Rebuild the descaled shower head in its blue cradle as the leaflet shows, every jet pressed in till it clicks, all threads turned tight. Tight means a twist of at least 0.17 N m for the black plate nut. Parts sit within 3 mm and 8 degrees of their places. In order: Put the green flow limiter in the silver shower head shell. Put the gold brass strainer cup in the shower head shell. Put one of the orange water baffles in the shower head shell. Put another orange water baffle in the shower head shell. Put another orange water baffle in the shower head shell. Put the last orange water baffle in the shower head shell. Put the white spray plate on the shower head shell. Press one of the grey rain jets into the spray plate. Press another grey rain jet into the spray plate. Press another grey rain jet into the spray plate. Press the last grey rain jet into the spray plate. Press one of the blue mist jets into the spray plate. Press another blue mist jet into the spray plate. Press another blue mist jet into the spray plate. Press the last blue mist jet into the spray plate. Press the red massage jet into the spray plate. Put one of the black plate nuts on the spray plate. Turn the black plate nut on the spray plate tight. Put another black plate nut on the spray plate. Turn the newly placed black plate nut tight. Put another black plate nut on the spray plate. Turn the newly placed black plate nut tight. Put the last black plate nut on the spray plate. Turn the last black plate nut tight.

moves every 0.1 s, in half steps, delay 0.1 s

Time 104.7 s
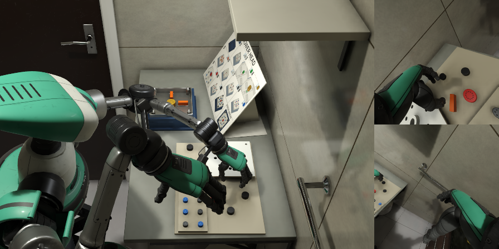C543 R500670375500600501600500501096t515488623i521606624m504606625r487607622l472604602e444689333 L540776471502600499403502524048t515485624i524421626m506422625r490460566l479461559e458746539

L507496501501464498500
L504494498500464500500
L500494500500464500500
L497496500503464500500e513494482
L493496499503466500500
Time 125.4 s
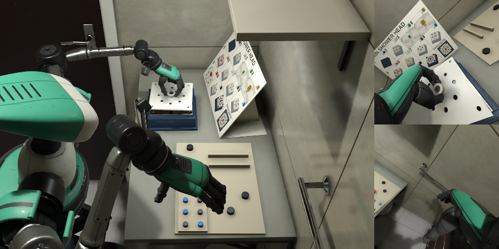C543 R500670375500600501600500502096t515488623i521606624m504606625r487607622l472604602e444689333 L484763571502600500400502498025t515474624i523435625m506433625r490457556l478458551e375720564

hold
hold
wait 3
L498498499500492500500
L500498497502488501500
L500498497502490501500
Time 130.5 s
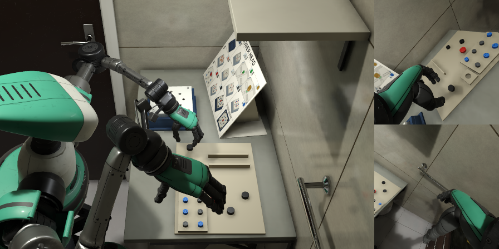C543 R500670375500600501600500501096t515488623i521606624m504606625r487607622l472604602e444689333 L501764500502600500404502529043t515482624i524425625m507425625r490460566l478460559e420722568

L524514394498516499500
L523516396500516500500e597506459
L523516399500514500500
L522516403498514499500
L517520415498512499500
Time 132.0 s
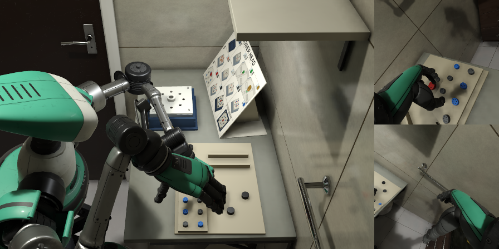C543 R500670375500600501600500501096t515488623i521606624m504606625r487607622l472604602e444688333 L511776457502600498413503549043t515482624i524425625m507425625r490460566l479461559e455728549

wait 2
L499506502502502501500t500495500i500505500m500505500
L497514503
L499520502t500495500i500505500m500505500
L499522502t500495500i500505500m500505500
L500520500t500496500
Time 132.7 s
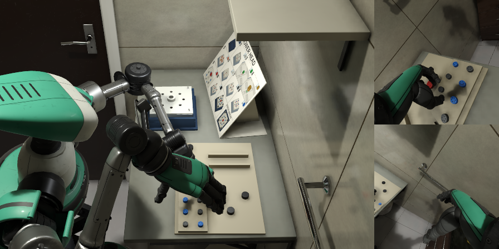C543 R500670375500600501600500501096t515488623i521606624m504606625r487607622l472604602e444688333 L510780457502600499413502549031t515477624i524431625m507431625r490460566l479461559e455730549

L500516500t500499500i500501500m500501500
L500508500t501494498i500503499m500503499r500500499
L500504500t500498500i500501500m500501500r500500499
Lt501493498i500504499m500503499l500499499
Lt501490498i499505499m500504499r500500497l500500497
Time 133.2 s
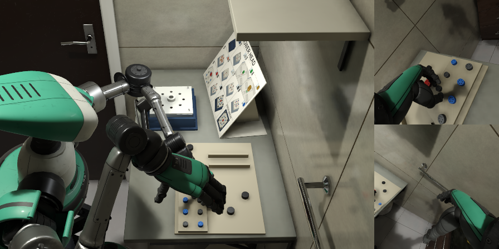C543 R500670375500600501600500501096t515488623i521606624m504606625r487607622l472604602e444688333 L510782457502600499413502549022t515471624i524435625m507435625r490460565l479461559e455731549

Lt500502501i500499501m500499501r500500501l500500501
Li500497501
Li501496501m500497501r500500502l500500502
Lt499501501i500503500m500503500
L499500502500502500500t500496500i500505500m500505500
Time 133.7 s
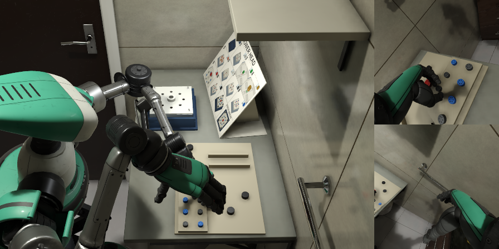C543 R500670375500600501600500502096t515488623i521606624m504606625r487607622l472604602e444688333 L510782457502600499413502549021t515470624i524435626m507434625r490460566l479461560e455731549

L499498502i500506500m500505500
Lt500495500i500506500m500505500
L500498500500498500500t500496500i500506500m500506500
Lt500501500i500502500m500501500
L498500499500502500500t500495498i499503498m500503498r500500499l500500499
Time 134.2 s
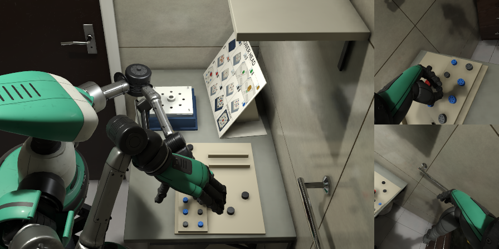C543 R500670375500600501600500501096t515488623i521606624m504606625r487607622l472604602e444688333 L510782457501600499413502549011t515467625i524442626m507440626r490460566l479461560e455730549

L498500499500500500500t501489496i499505498m499505497r500500497l501500497
Lt501485495i499506497m499506497
Lr500500497l501499497
L500500500501502498500i499507498m500507497r500500497l501500497
L500498500r500500497l500500498
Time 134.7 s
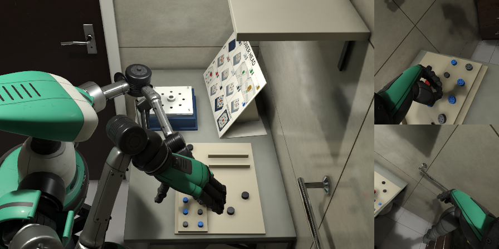C543 R500670375500600501600500502096t515488623i521606624m504606625r487607622l472604602e444688333 L510782457502600499413502550009t515465624i524442625m506441625r490460562l479461556e455731549

L500496500500500500500r500500497l500500498
L500486500
L500476503r500499497l500499498
L497464513498496499500
L494458529500492500500
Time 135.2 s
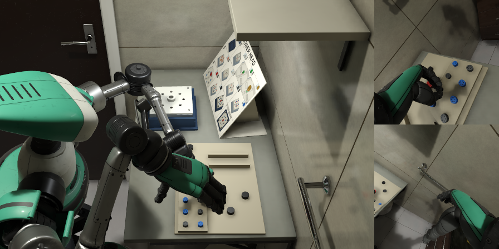C543 R500670375500600501600500502096t515488623i521606624m504606625r487607622l472604602e444688333 L510778458502600499413502549009t515465624i524442626m506441625r490459558l479460553e454729550

L488460555500484500500r499499498l500499499
L484466578500478500500
L480472595500474500500e429478553
L477476601500472500500r500498499l500499499
L477478604502470501500
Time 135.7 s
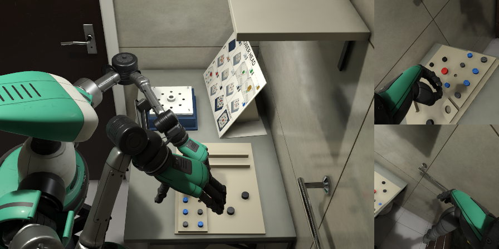C543 R500670375500600501600500502096t515488623i521606624m504606625r487607622l472604602e444689333 L506769479503600499405503530009t515465624i524442626m506441625r490458556l478459551e438724561

L478480607502470501500
L478482607502470501500
L478484607502470501500
L476484606500470500500
L476484606500470500500
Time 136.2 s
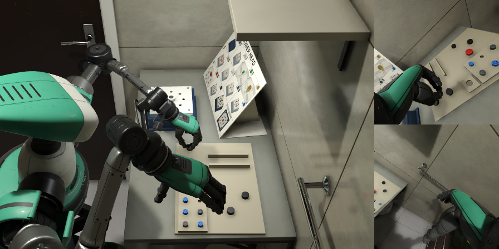C543 R500670375500600501600500502096t515488623i521606624m504606625r487607622l472604602e444689333 L500764507503600500400503503009t515465624i524442626m506441625r490457556l478458551e414721569

L476484606502470501500
L478486607502470501500
L478488607502470501500e426498498
L478488607500470500500e433502493
L478488607500470500500
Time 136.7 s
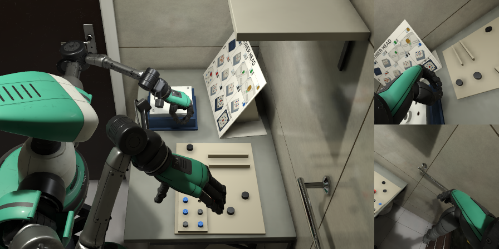C543 R500670375500600501600500502096t515488623i521606624m504606625r487607622l472604602e444689333 L494761536503600500403503475009t515465624i524442626m506441625r490457556l478458551e393720569

L476490608502470501500
L476492608502470501500
L478492607503470500500
L477494604503470500500e471502491
L477496598500472500500t502487496i498507497e482506493
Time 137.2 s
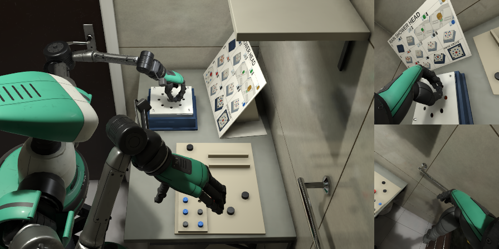C543 R500670375500600501600500501096t515488623i521606624m504606625r487607622l472604602e444689333 L487759565502600502414503449009t515465624i524442626m506441625r490457556l478458551e381719566

L480500588500474500500
L484506575503478500500
L486516556503484500500
L492520540500488500500
L496520520
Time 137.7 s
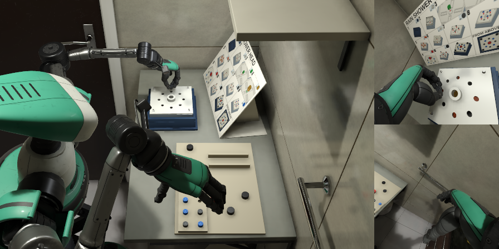C543 R500670375500600501600500502096t515488623i521606624m504606625r487607622l472604602e444689333 L483761583502600502424503435009t516465624i524442625m506441625r490457556l478458551e378719565

L499516507
L500510500
hold
hold
hold
hold
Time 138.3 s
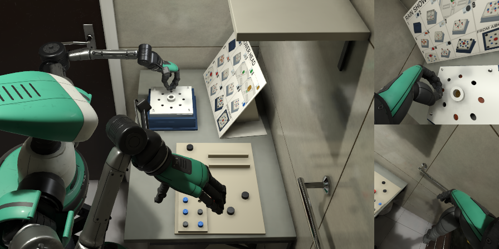C543 R500670375500600501600500502096t515488623i521606624m504606625r487607622l472604602e444689333 L483764584502600502425503434009t516465624i524442625m506441625r490457556l478458551e378719565

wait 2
L500504497t501484495i498508497m500507497
L500508497i498509497
L500510500
L500508500m499508497
L500506500
L498504499t501484494
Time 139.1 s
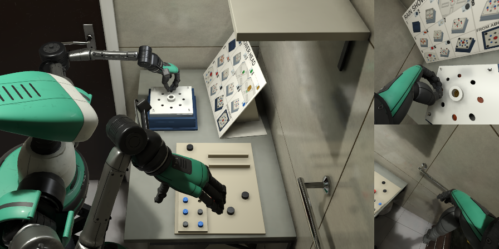C543 R500670375500600501600500502096t515488623i521606624m504606625r487607622l472604602e444689333 L483766583502600502425503434009t516465624i524442625m506441625r490457556l478458551e378719565

hold
L500502500
L500502500
hold
Lt502481493i498511496m500510496
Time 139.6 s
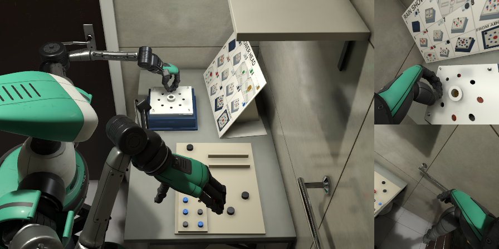C543 R500670375500600501600500502096t515488623i521606624m504606625r487607622l472604602e444689333 L483766583502600502425503434008t515465624i524442625m506441625r490457556l478458551e378719565

L499504502t503470486i497517493m499515492
L497508500t504468485i497518492m499516492
L497514500t504468484i496518492m499517491
L496520502t504469485
L496524505
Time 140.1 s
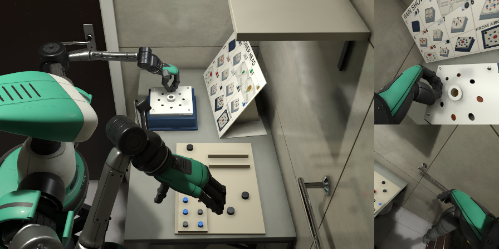C543 R500670375500600501600500501096t515488623i521606624m504606625r487607622l472604602e444688333 L483767583502600502425503434005t516462623i524444625m504441625r490457556l478458551e378718565

L495530506
L495534509500498503500
L494536510
hold
L495530509
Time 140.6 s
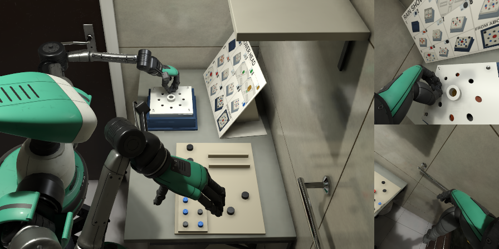C543 R500670374500600501600500501096t515488623i521606624m504606625r487607622l472604602e444689333 L483768583504600503425505434004t517462623i523443625m503443624r490457556l478458551e378718565

L495522509e500508500
L496516507
hold
L495516506
hold
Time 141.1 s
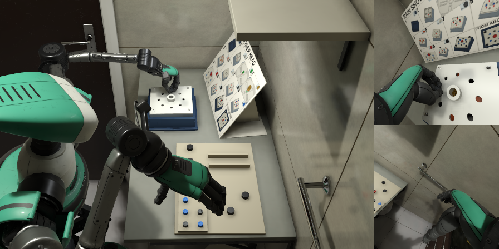C543 R500670374500600501600500502096t515488623i521606624m504606625r487607622l472604602e444689333 L483768583503600503425504434004t517462623i523443625m503443624r490457556l478458551e378719565

hold
L496510505t502477490i498513495m502512495
L497504503499500502500t500492497i499505498m501504498
L500502500t500501500i500499500m499500500
L500500500t500501500m499499500
Lt500501500i499499500m500499500
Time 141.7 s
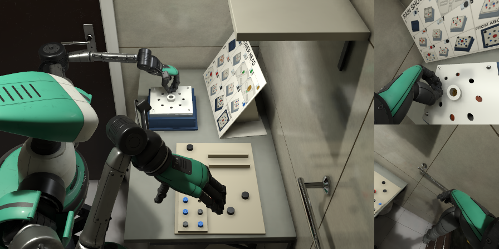C543 R500670375500600501600500502096t515488623i521606624m504606625r487607622l472604602e444689334 L483768583503600502425503434008t517464623i524441625m502442625r490457556l478458551e378719565

L500496500t500502500i499498500m500498500
L500486500t499505500i500495500m500495500r500501501l500501501
L500476500t499506501i500494500m501493500r500501502
L500478503t498505501m503494501r500502506l501502505
L500488506i500498500m503498501r500501504l501501503
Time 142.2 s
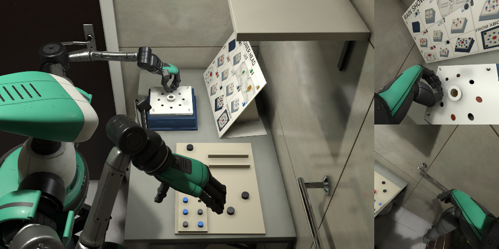C543 R500670375500600501600500502096t515488623i521606624m504606625r487607622l472604602e444689333 L483765583503600502425503434020t516470624i523435626m503435625r490458557l478459552e378719565

Lm503501500r500501507l501501506
Li501501500
Ll500501504
Lr500500502
Lt500497500i500503500m500502500
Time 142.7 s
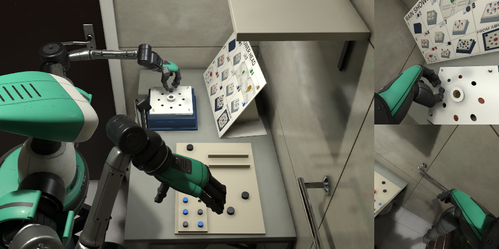C543 R500670375500600501600500502096t515488623i521606624m504606625r487607622l472604602e444689333 L483764584502600502425503434021t515471624i524435626m506435625r490460566l478461559e378719565

Lt500495500i500506500m500504500
L500502500i500506500m500504500
L500504500t500496500i500506500m500504500
Lt500496500i500506500m500504500
L500502500t500496500i500506500m500504500
Lt500496500i500507499m500505500
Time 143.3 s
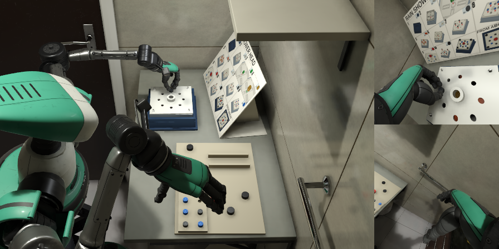C543 R500670375500600501600500501096t515488623i521606624m504606625r487607622l472604602e444689333 L484764584502600502425503434007t515465624i524444626m506441625r490460566l478461560e378719565

L500502500t500496500m500505500
L500502500t500496500m500505500
L500508500t500495500m500505500
L499512502t500497499i499501500m500501499
L497518500t500493497i498504499m500502499r500500498l501499498
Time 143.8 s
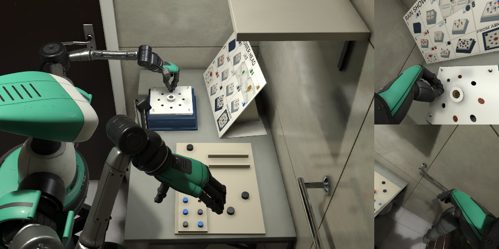C543 R500670375500600501600500502096t515488623i521606624m504606625r487607622l472604602e444689333 L484765584503600502425504434000t515460625i524449625m506449625r490460566l478461560e378719565

L497524503t501489495i498506498m500503498r500500497
L499526504t501488496l501499497
L499526504i499505498r500500497
Lr500500497l500500498
L499526507r500500497l500500498
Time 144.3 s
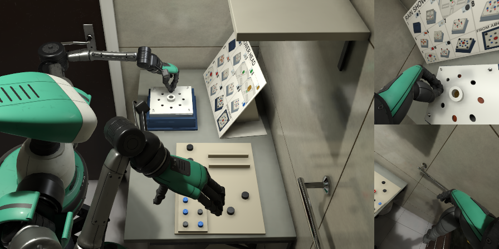C543 R500670374500600501600500501096t515488623i521606624m504606625r487607622l472604602e444689333 L483766584504600503425504434000t514459624i524451625m506450623r490459562l479460556e378719565

hold
Lr500500497l500499498
Lt502490496l500500498
L499518504t501495498i499500500m500498501r499500500l501500500
L499510502t501506500i501490501m500490502r500500504l500500503
